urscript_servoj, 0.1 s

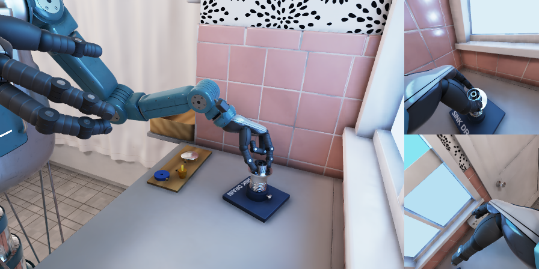R joints 40 -6 -31 134 -8 -109 112, 476 -20 395, 57 75 -33, 67 -66 -34, 96, tips 15 -12 123, 21 106 124, 4 106 125. L joints 20 24 1 94 13 -61 63, 583 375 109, 44 -37 -82, -65 -76 0, 17, tips 15 -25 124, 15 -69 126, 6 -44 63. Torso joints 372. Base. Camera 695 -228 469, -38 82 -43, 90 43 3
servoj([0.7028, -0.1062, -0.5477, 2.3399, -0.1338, -1.8996, 1.9509]) # right
rq_move(0) # right
set_thumb([0.015, -0.012, 0.123]) # right
set_index([0.021, 0.106, 0.124]) # right
set_middle([0.004, 0.106, 0.125]) # right
servoj([0.3482, 0.4195, 0.0247, 1.6322, 0.2300, -1.0668, 1.0991]) # left
rq_move(210) # left
set_thumb([0.015, -0.025, 0.124]) # left
set_index([0.015, -0.069, 0.126]) # left
set_middle([0.006, -0.044, 0.063]) # left
set_torso([0.372])
set_base([0.000, 0.000, 0.0000])

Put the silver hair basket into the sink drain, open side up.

servoj([0.7032, -0.1065, -0.5481, 2.3407, -0.1343, -1.9008, 1.9509]) # right
servoj([0.3402, 0.4348, 0.0382, 1.6694, 0.2465, -1.0986, 1.0972]) # left
rq_move(203) # left
set_thumb([0.015, -0.022, 0.124]) # left
set_index([0.015, -0.071, 0.126]) # left
